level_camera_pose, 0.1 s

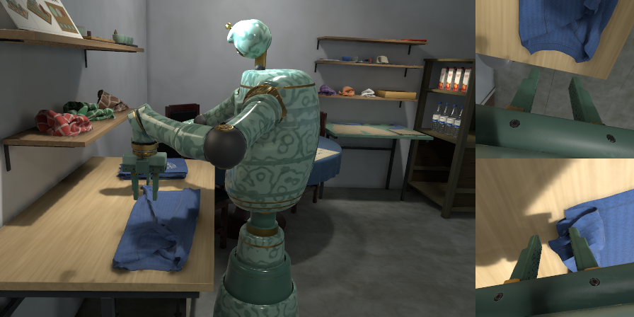R -401 559 1540, 0 100 -1, 100 1 4, 38. L -238 373 944, 0 100 1, 100 0 5, 41. Base. Camera 1397, 1 26 97, 100 -5 0
R400640635500600499600501504038 L440593486500600501600500505041 B500500500

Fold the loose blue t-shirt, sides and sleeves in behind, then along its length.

R400643635499600499600501504038
